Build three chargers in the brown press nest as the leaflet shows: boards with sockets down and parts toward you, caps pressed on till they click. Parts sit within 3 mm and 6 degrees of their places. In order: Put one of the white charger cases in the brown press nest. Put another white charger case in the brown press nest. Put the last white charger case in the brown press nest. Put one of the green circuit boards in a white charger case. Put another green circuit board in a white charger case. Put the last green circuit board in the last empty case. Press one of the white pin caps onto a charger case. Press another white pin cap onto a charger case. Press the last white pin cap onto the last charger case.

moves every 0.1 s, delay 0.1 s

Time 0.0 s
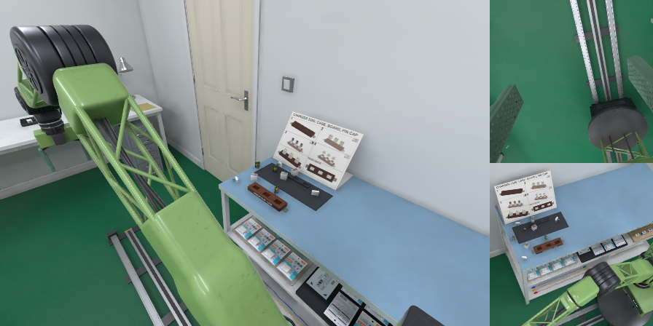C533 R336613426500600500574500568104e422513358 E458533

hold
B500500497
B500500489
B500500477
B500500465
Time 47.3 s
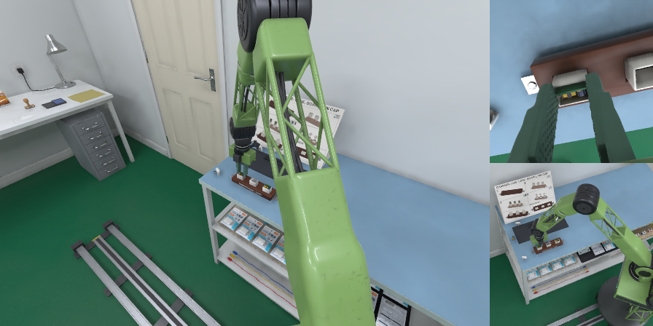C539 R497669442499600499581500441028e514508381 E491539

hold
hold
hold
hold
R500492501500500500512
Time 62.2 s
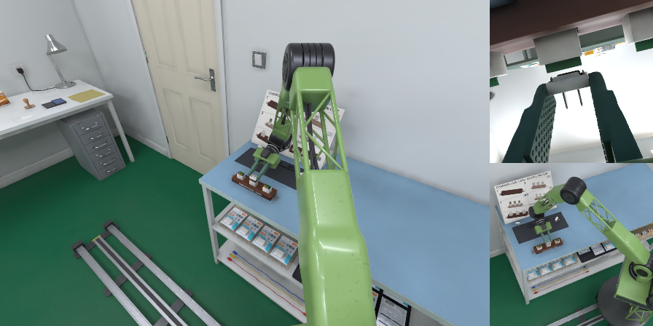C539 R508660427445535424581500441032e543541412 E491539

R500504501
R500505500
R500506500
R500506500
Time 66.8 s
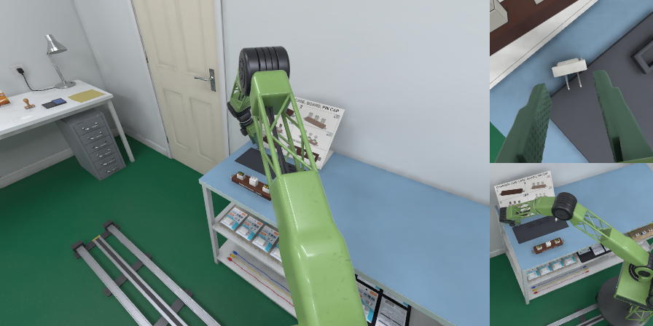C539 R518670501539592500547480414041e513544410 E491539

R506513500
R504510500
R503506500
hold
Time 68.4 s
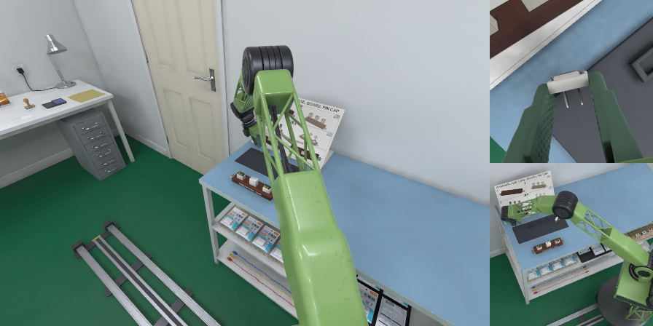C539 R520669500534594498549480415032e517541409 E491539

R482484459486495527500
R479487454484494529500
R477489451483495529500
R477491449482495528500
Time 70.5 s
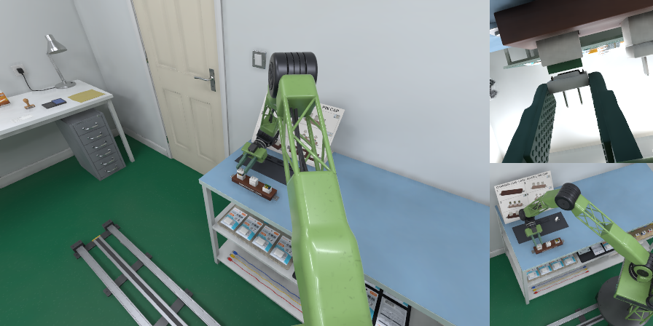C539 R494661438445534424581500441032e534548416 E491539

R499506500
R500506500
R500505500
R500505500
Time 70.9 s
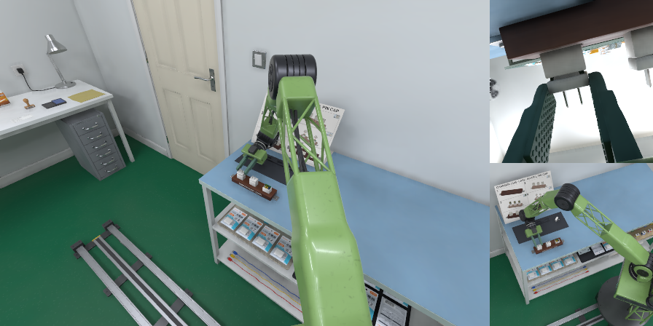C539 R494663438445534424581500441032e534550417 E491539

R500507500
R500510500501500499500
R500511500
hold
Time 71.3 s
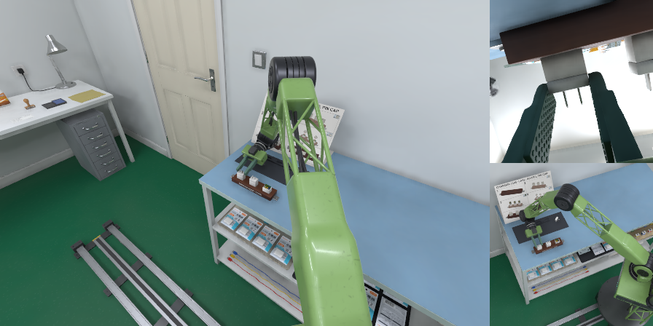C539 R494664438444533424581501441033e534551418 E491539

hold
hold
R500501500
R500496500501500499510
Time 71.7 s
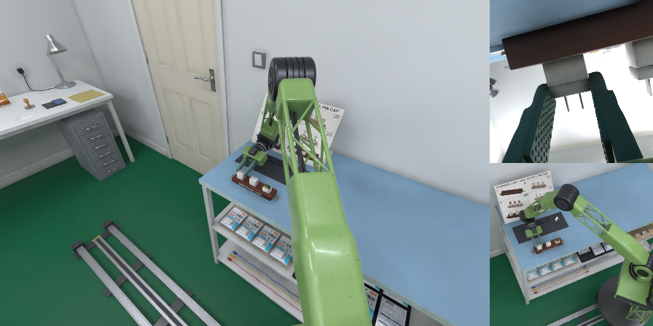C539 R494665438444533424581501441033e534551418 E491539

R500495500
hold
hold
hold
hold
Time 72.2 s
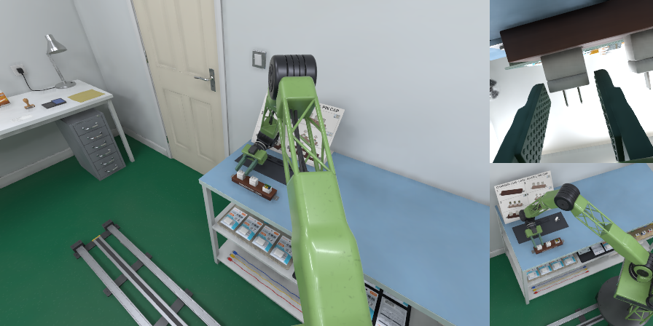C539 R494664438445534424581500441043e534550417 E491539

R503485504
R507472508502500499500
R511477506510499494500
R515491503519498489500
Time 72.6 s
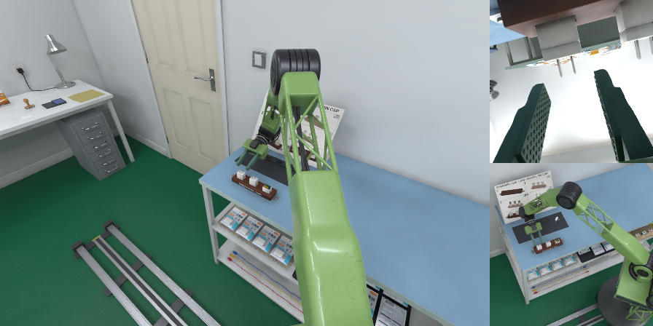C539 R496656440445538425581501441043e535545414 E491539

R526497500527496486500
R537500500532495483500
R543501500533494483500
R546502500532493483500
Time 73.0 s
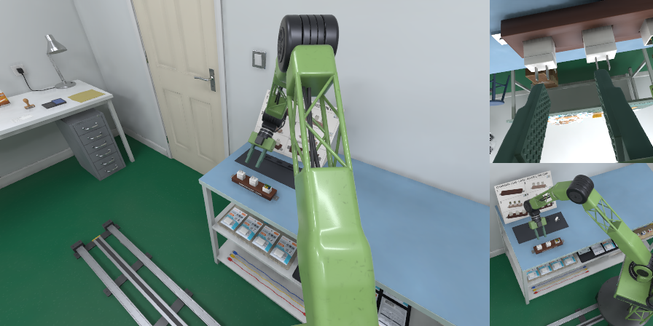C539 R509655440462575447585506448043e537524400 E491539

R549504500530492484500
R549504500528490485500
R549505500527489486500
R548506499526489487500
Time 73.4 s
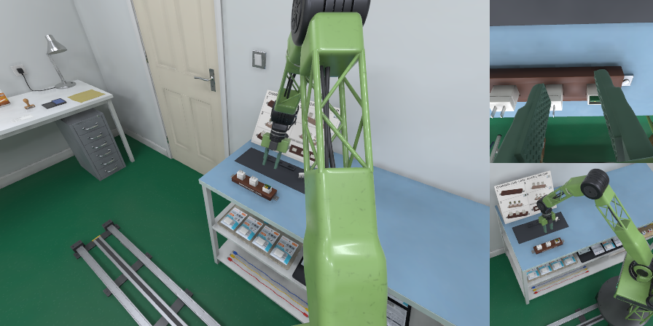C539 R530657441485597482592507462043e541506383 E491539

R549507499525489488500
R548508499524488489500
R546509500523488491500
R543511500522488494500
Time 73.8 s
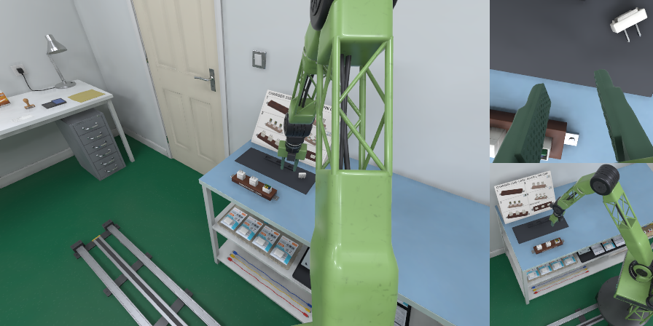C539 R551660440501598518598502481043e547497373 E491539

R540513501521488495500
R532514502519489497500
R522514503515490499500
R509511502508494500500
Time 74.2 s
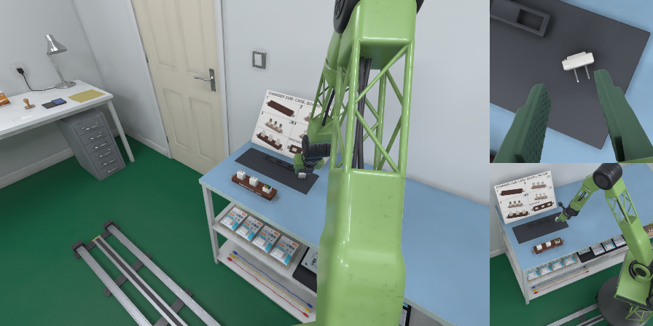C539 R567666441500588548600500501043e562501376 E491539

R502505501
R500502500501500500500
hold
hold
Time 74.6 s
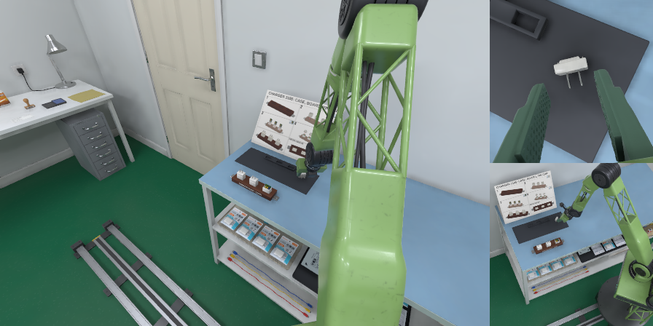C539 R568668442499586550600500502043e563502377 E491539

hold
R501506503
R501512505
R501515507
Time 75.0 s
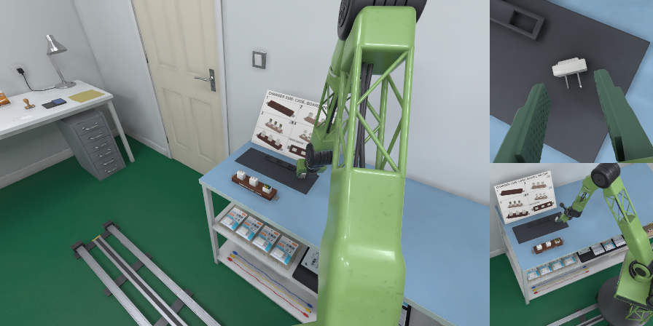C539 R568670443499586550600500502043e563504380 E491539

R500513507
R500511506
R500508505
hold
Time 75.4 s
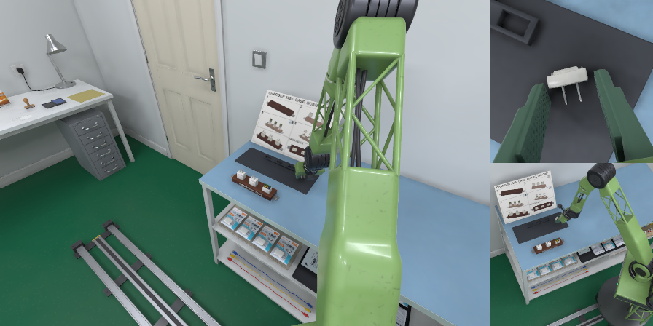C539 R568675445499586550600500502043e564508384 E491539

R500501501
R500500500499500500478
hold
hold
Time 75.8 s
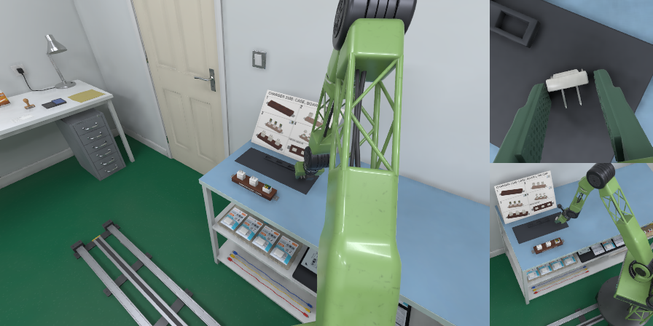C539 R568675446499587550600500502039e564509384 E491539

hold
hold
hold
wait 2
R500493500
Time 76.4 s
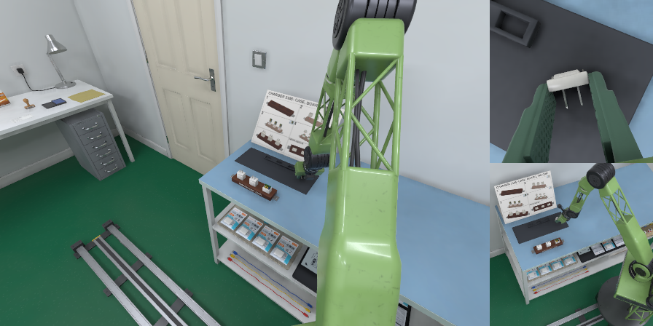C539 R568675446499587550600500502032e564509384 E491539

R499486499499501500500
R494481495494505500500
R488480492488508499500
R483483490485509500500
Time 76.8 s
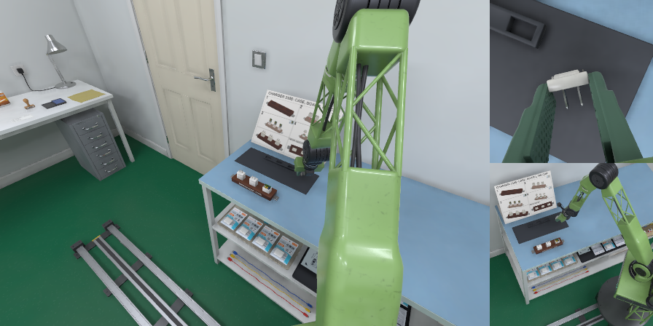C539 R566669444501590544600500497032e561504380 E491539

R480489489485508503500
R480493488485507503500
R481492487485507503500
R481492488486507503500
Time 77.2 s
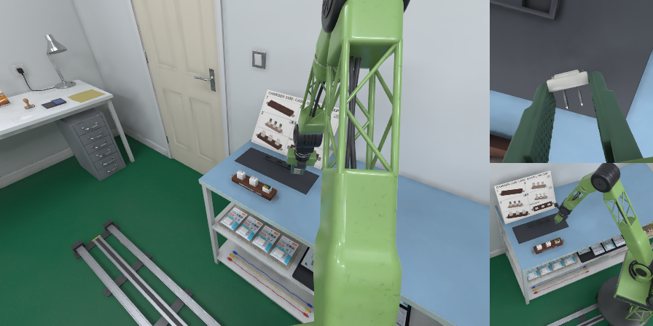C539 R558664439503597523599501485032e553499375 E491539

R478494486484507504500
R471495482479509507500
R466495479474511510500
R464495478471512512500
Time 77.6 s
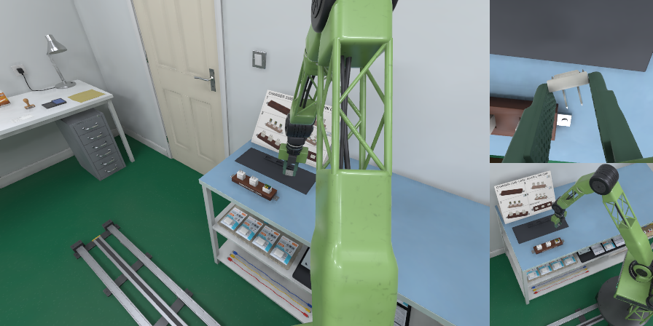C539 R547661432496600496596503472032e548498374 E491539

R464496478470512514500
R465497479469511515500
R467499480467511517500
R468501481465511518500
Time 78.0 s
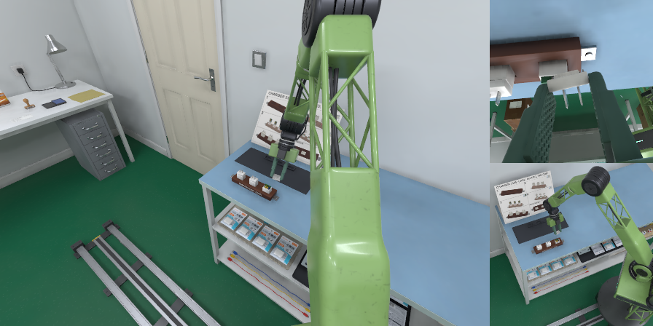C539 R531659422473585455589504454032e547507384 E491539

R476503486468510517500
R485504492475508514500
R494504496485505509500
R499505499
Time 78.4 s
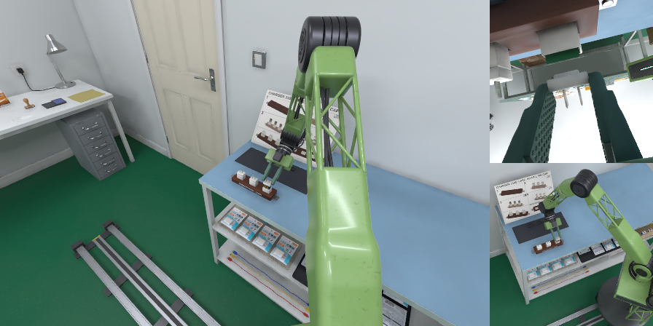C539 R522660417451553431582500442032e550525401 E491539

R500503499499501501500
hold
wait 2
R500501501
R501503502
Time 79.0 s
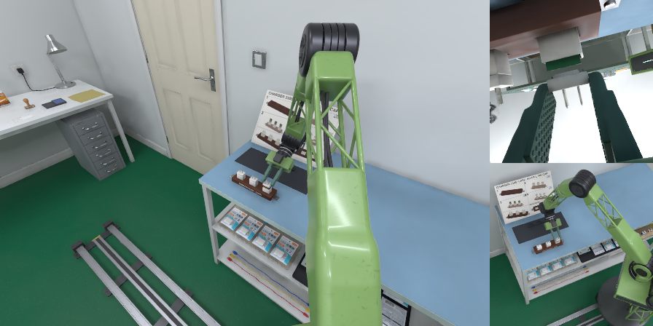C539 R522661417449550430581500441032e552529404 E491539

R501504501
R500505500
R500506500
R500506500
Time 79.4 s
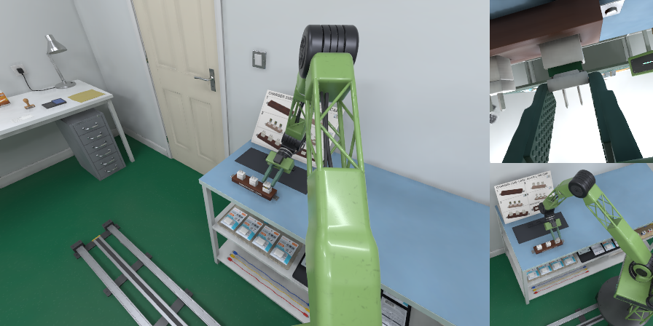C539 R523662417449550430581500441032e552530405 E491539

R500505500
R500505500
R500507501
R500509500
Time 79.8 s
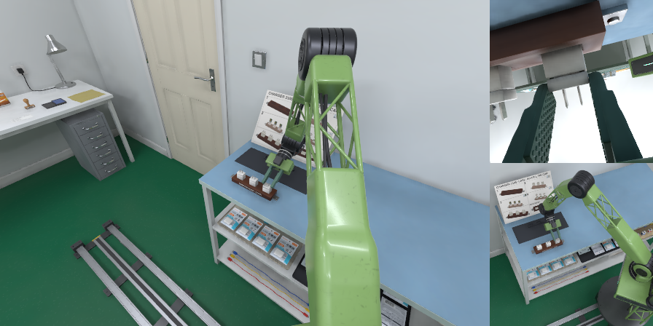C539 R523664417449550430581500441032e552532406 E491539

R500511500
R500512500
hold
R499501500501500499500
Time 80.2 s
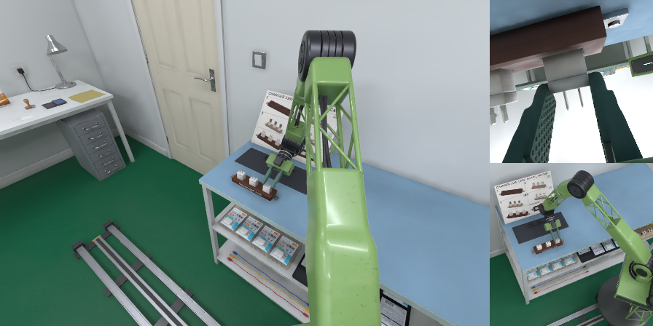C539 R523665418448548429581500441032e552533407 E491539

hold
hold
R500501500
hold
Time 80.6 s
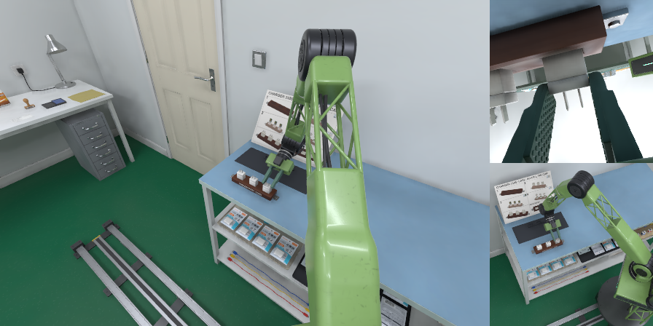C539 R523665417449549430581500441033e552532406 E491539

hold
R500500499501500499500
R500499499501500499511
R500499499
hold
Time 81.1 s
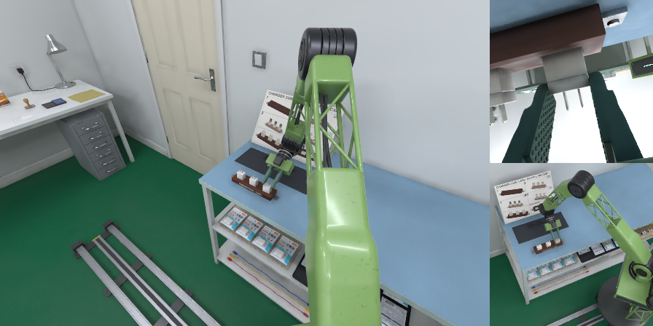C539 R523665417449550430581500441041e552532405 E491539

hold
hold
hold
R503484504
R505468507
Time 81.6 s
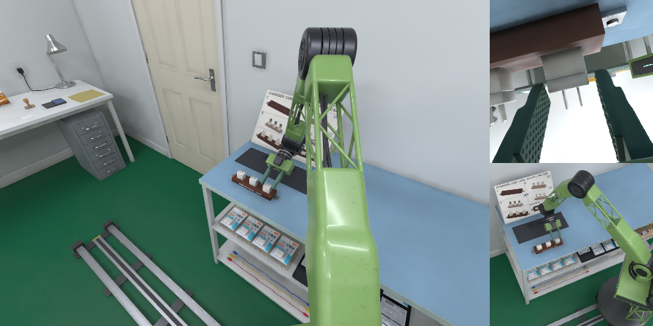C539 R523664417449550430581500441044e552531405 E491539

R504463504503500498500
R502467500505500496500
R501466492509500493500
R501465488513500491500
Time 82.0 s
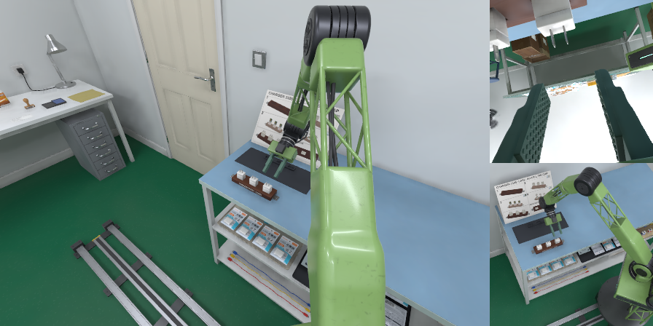C539 R524647417452559435581500441044e551515392 E491539

R501467483515500489500
R502474480516500488500
R501479478517500487500
R500481478517500487500
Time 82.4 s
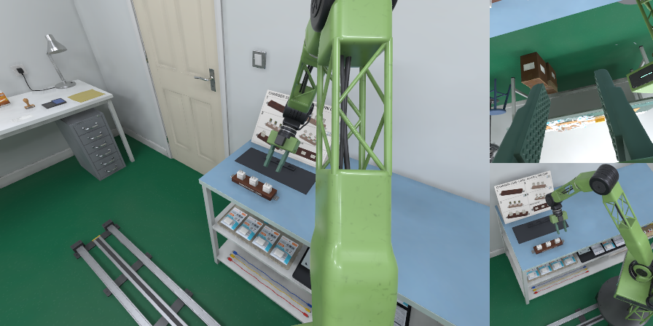C539 R525636410462578449581500441044e548498374 E491539

R500483482516500488500
R501486487512500491500
R501493493506500495500
hold
